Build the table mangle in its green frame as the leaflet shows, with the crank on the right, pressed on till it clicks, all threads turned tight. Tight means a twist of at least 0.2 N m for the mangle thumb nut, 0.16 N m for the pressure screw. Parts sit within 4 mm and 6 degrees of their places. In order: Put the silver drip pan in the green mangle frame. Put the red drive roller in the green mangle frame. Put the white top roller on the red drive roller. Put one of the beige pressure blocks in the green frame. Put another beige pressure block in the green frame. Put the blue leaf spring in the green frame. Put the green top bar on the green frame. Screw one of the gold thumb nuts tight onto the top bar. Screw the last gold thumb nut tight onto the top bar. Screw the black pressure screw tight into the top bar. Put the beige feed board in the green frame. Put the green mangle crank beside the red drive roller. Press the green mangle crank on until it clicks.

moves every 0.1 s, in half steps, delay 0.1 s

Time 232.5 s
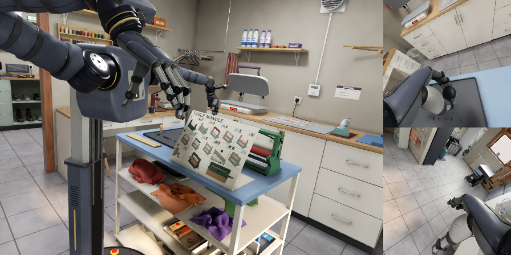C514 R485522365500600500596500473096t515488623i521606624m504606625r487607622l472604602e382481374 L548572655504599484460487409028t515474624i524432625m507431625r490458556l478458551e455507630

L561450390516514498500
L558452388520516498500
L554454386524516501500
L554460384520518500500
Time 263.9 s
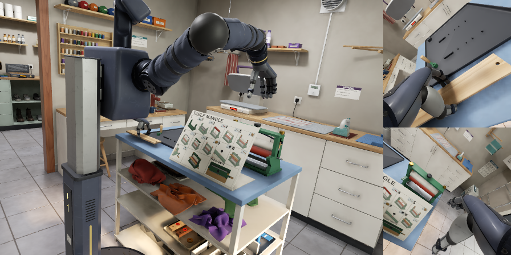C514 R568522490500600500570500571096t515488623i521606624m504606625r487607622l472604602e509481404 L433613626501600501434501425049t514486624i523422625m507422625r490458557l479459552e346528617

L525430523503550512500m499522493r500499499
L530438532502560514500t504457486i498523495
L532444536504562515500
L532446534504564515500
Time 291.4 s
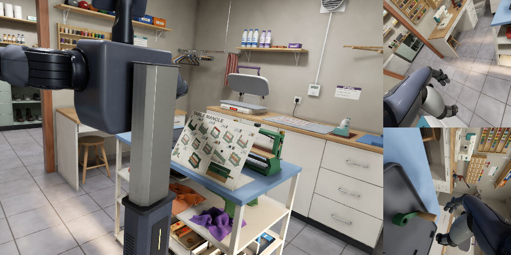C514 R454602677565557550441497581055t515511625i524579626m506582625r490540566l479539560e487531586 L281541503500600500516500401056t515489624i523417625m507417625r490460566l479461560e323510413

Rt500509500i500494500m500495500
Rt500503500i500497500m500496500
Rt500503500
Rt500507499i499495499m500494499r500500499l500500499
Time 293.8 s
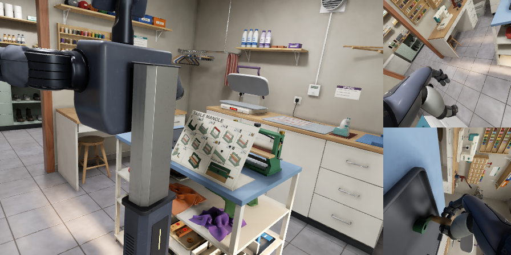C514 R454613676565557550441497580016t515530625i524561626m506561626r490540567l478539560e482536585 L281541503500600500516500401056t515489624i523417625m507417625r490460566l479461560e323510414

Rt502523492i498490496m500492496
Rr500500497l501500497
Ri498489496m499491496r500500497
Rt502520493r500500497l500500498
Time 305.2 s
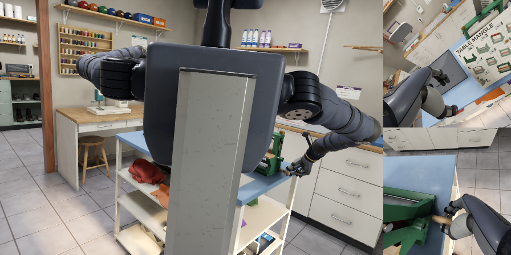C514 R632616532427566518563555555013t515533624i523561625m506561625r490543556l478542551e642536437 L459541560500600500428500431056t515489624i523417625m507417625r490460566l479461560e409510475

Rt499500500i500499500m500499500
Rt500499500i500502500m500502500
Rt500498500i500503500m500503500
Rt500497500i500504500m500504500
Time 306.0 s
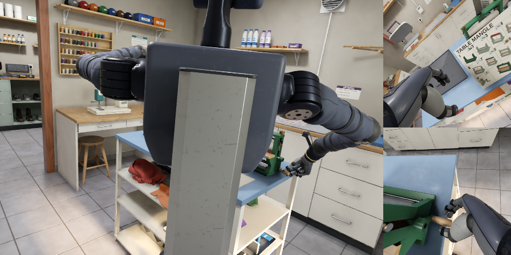C514 R632616532426565517562555555030t515525625i523569626m506570625r490542558l478541552e642537438 L459541560500600500428500431056t515489624i523417625m507417625r490460566l479461560e409510475

Rr500501504
Rr500500504l500500503
Rl500500502
Rr500500502
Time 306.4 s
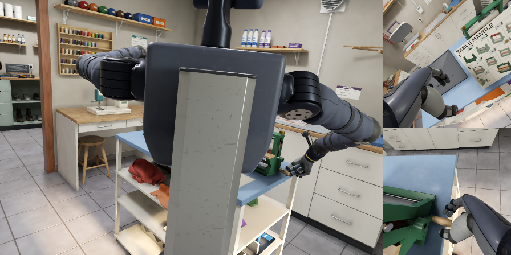C514 R632616532426565517562555555033t515523625i523570626m507571625r490541563l478540558e642537438 L459541560500600500428500431056t515489624i523417625m507417625r490460566l479461560e409510475

hold
Rr500499501
R498500498498500504500r500499501
R496500498493500507500
R495500495488500513500
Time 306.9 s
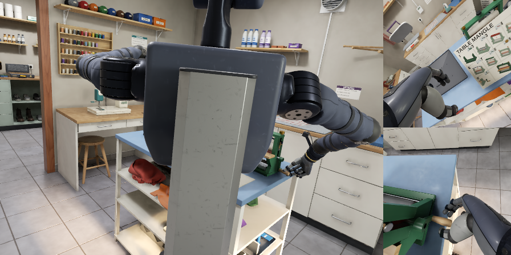C514 R632616532426565517562556555033t515523625i523570626m507571625r490540565l478539559e642537438 L459541560500600500428500431056t515489624i523417625m507417625r490460566l479461560e409510475

R495500495486500514500
R495500495486500516500
R493500495486500516500
R495502493486500516500
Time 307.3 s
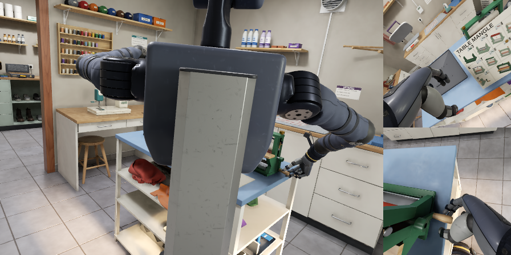C514 R630616531419558511555568549033t515523625i523570626m507571625r490540566l478539559e640539441 L459541560500600500428500431056t515489624i523417625m507417625r490460566l479461560e409510475

R495502495486500514500
R500496500
R509488507500500500500
R521476513507498493500
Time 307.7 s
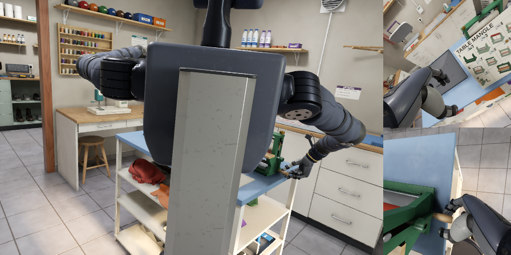C514 R629616530414551506548577542033t515523625i523570626m507571625r490540566l478539559e637540445 L459541560500600500428500431056t515489624i523417625m507417625r490460566l479461560e409510475

R528466517514496488500
R526468515522486482500t500506500i500494500m500495500
R513478506533470478500
R500484498539460476500t500505500i500494500m500495500e520490470
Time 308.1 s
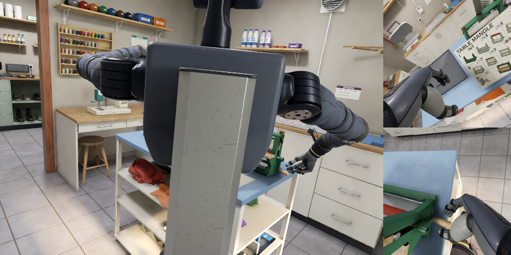C514 R635610533418557508552568552030t515524625i523569626m507570625r490540566l478539559e638538444 L459541560500600500428500431056t515489624i523417625m507417625r490460566l479461560e409510475

R497488494541456475500t500505500i500494500m500495500
R495488493541456475500t500504500i500494500m500495500
R495488493541456477500t500505500i500493500m500495500
R497488494541456477500t500505500i500493500m500495500
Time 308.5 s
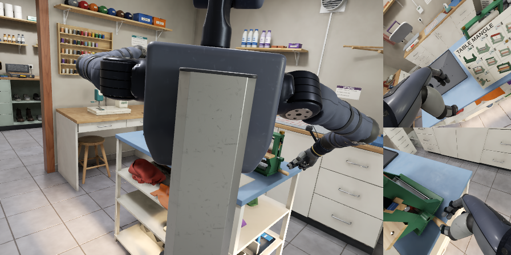C514 R635608532429570502540538584016t515531625i523561626m507563625r490540566l478539559e642537438 L459541560500600500428500431056t515489624i523417625m507417625r490460566l479461560e409510475

R495488491541454475500t500505500i500493500m500495500
R495488491543454475500t500505500i500494499m500495500
R495490491543454475500t500505500m500495500
R493490489541454475500t500505500m500495500
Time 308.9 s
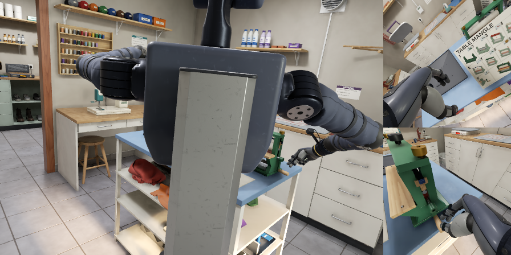C514 R634606531442582504512503599003t515537625i524552626m507556625r490540566l478539559e643539432 L459541560500600500428500431056t515489624i523417625m507417625r490460566l479461560e409510475

R493490489541454475500t500504498i500498499m500498499
R495490491541454475500t502519493i498491497m499492496r500500498l501500499
R495490489541454477500t504533483i495484493m498485491r500500497l501500497
R495490491541456477500t506536479i494482491m498483490r500500497e494512501
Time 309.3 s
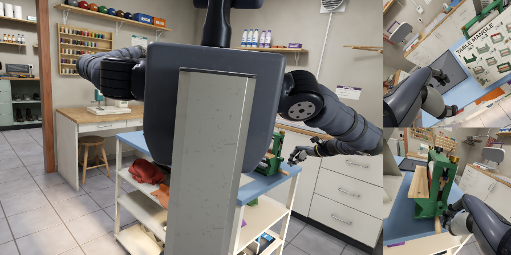C514 R634604529456589514476474593000t515543624i524550625m506552624r490540565l478539559e643543429 L459541560500600500428500431056t515489624i523417625m507417625r490460566l479461560e409510475

R493494493537460478500t504526486i495487494m499488493r500500497l501500497e493508505
R488494503528468483500t503515492i496493497m498492496r500500497
R484498512515482490500t502506496i498496498m500497498r500500497l500500498
R486500514506492497500t501497500i500499499m503502501r500500497l500500498
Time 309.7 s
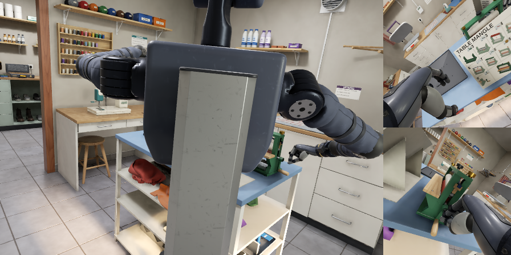C514 R632602528464590526446457572000t514549621i524549625m503549623r490540561l479539555e641546430 L459540560500600500428500431056t515489624i523417625m507417625r490460566l479461560e409510475

R491500507t500495501i500501500m502503502r500501497l500500498
Rl500501498
Rm500502501r499502500l500501500
Ri500499500
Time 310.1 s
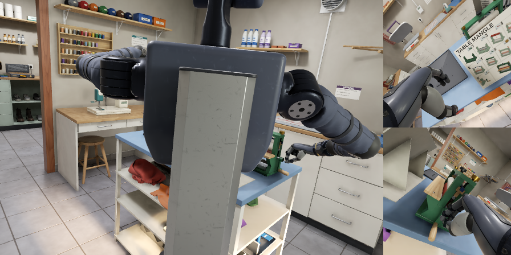C514 R630602530465589527443456569000t515546622i525551625m505551625r490541558l479540553e640547432 L459541560500600500428500431056t515489624i523417625m507417625r490460566l479461560e409510475

R498500504r500501502l500500502
R491498509t500497500i500499500
R486498512r500500501
R486500514
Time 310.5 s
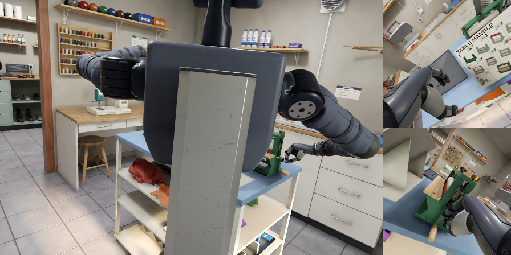C514 R630602531465589527443456569000t515545622i525551626m505551624r490542560l478540554e640547432 L459541560500600500428500431056t515489624i523417625m507417625r490460566l479461560e409510474

R488500515500502500500
R486500512
R484502514r500500501
R482502516
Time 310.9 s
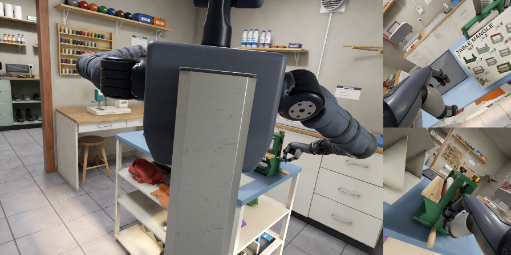C514 R628602534465589528443456570000t515543622i525550626m505549623r490542560l478540554e639547434 L459540560500600500428500431056t515489624i523417625m507417625r490460566l479461560e409510475

R480502516m500505502
R478502518500498500500 L496502504
R478502518
L493504505
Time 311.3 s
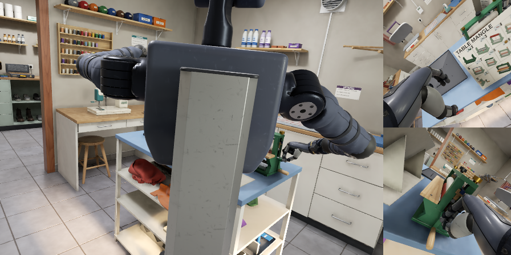C514 R627602535465590528443457570000t515540622i524546624m505546622r490542561l478540555e638548435 L460540559500600500428500431056t515489624i523417625m507417625r490460566l479461560e409510475

Ri502505502
Rt500502499i502506502
Rm499508504
R478502512
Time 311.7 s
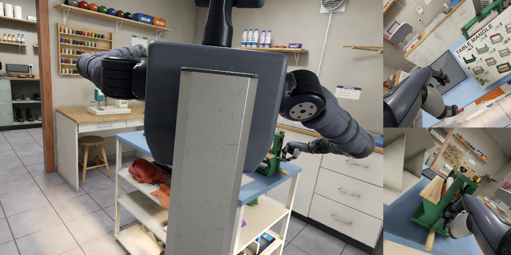C514 R627602535466590528443457570000t514539622i523544623m505546621r490542561l478540555e638548436 L459540559500600500428500431056t515489624i523417625m507417625r490460566l479461560e409510474

R476502513t500502499
R474502513i503508503 L497504506
R472502515
Rt500502499m499510505
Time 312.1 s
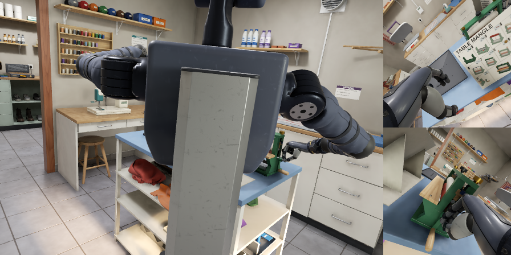C514 R627601536466590527443457570000t513538622i522543623m505545621r490542561l478540555e638548436 L459540559500600500428500431056t515489624i523417625m507417625r490460566l479461560e409510474

Ri504509503
R479504508
R490504497t500502500i504510504
R499504488i504510504
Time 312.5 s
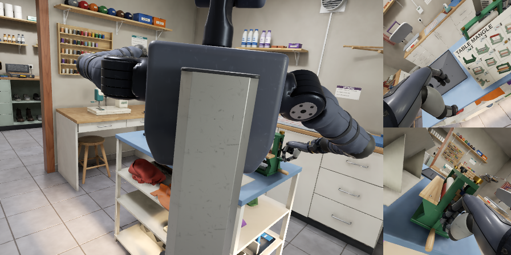C514 R626601536466590528443457570000t513538621i523543622m505545621r490542561l478540555e638548436 L460540559500600500428500431056t515489624i523417625m507417625r490460566l479461560e409510474

R506502483
R508496485t500499500i504506502m499506503l501500501
R507488489t500496500i502506501m500505501r500500502l500500502 L500500500
R505478495500500500500t500494501i500507500m501505500r500498504l500500503 L502500498
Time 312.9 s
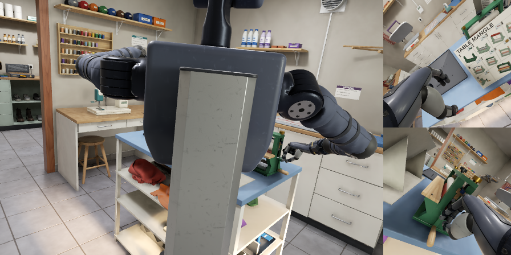C514 R628602533465590527443456569000t513540622i527552626m503555626r490542561l478540555e639547433 L458541560500600500428500431056t515489624i523417625m507417625r490460566l479461560e409510474

R500472500t500494502i499507500m501505500r500499504l500500502 L502500498
R493480507t501497502m501503500r500499503l500500502
R488490515i498502500m501501500r500500502
R488500513i498500500 L498500502
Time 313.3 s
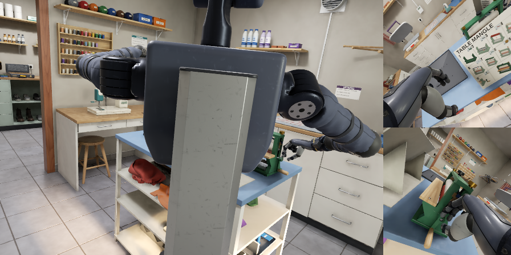C514 R628597533465590528443457570012t513533623i526560626m504560626r490540565l478540558e641545432 L459541560500600500428500431056t515489624i523417625m507417625r490460566l479461560e409510475

R493506507t501501501m501499500l501499501 L496500500
R498510502i499499500
R498510498
R500508498t500501500
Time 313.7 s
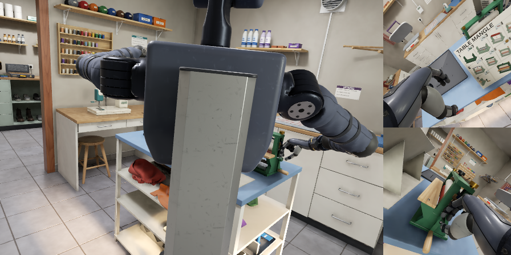C514 R627598535465590527443457570011t515534624i524560626m506559626r490540566l479539559e640546434 L459541560500600500428500431056t515489624i523417625m507417625r490460566l479461560e409510474

R502504498t500501500i500499500m501499500
R504504496
R505504493t500501500i500499499m501498499e506492497
R505504493
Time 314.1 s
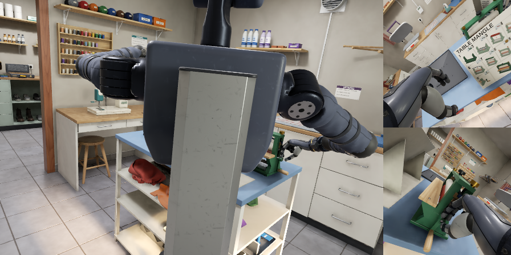C514 R627598535465589528443456569010t515535625i524559626m506560626r490540566l479539559e639547434 L459541560500600500428500431056t515489624i523417625m507417625r490460566l479461560e409510474

R505504493
Rm499496499
hold
Rm499495498
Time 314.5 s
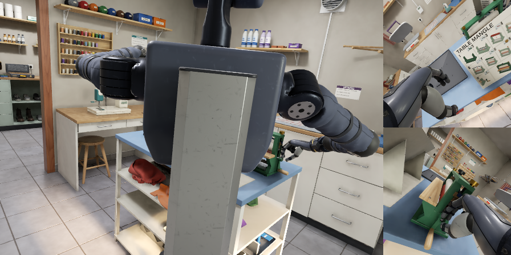C514 R628598534465589528443456569009t515535625i524558625m506560626r490540566l479539559e640546433 L459541560500600500428500431056t515489624i523417625m507417625r490460566l479461560e409510474

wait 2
R504492496
R507480493t500496500i500505500m500501499
R514468488t500487500i500513501m500513501
R523462479t500480500i500520500m500522501
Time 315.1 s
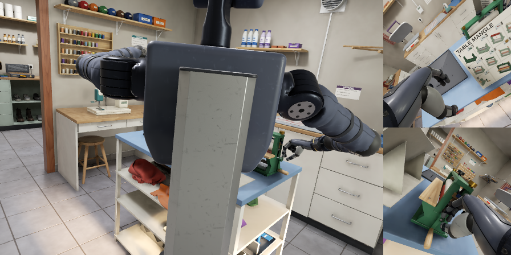C514 R628597533465590527443457570009t515534625i524559625m506557624r490540566l479539559e641544432 L459541560500600500428500431056t515489624i523417625m507417625r490460566l479461560e409510474

R536458466m500518501
R544454455
R546454451
R544458455
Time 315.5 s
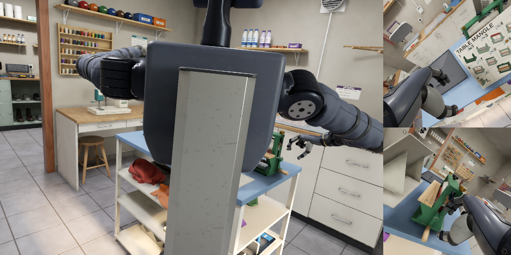C514 R636588526465590528443457570048t515515625i524579625m506578625r490540566l479539559e646538425 L459541560500600500428500431056t515489624i523417625m507417625r490460566l479461560e409510475

R532470468
R520482480
R509492493
hold
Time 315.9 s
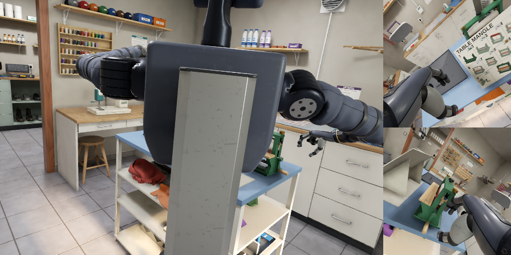C514 R643581519465590528443456570050t515514625i524579625m506579625r490540566l479539559e649533419 L459541560500600500428500431056t515489624i523417625m507417625r490460566l479461560e409510474

R500500500
hold
hold
hold
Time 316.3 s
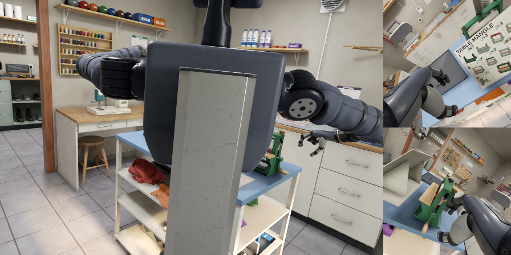C514 R643581519465590527443457570050t515514625i524579625m506579625r490540566l479539559e649532419 L459541560500600500428500431056t515489624i523417625m507417625r490460566l479461560e409510474

hold
hold
hold
hold
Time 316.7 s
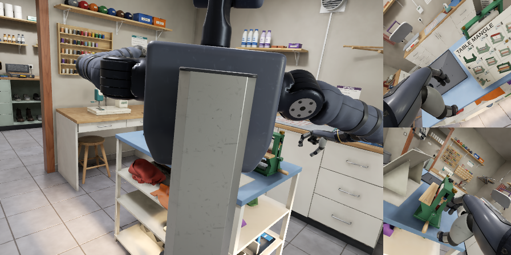C514 R643581519465590527443457570050t515514625i524579625m506579625r490540566l479539559e649532419 L459541560500600500428500431056t515489624i523417625m507417625r490460566l479461560e409510474

done
